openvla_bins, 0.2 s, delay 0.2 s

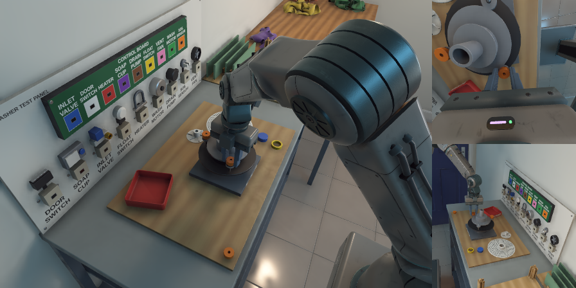R 41 41 778, -4 72 69, 84 39 -36, 25. Base. Camera 1527, 4 -72 -69

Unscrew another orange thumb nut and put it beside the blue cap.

128 128 128 132 65 68 0 128 128 128
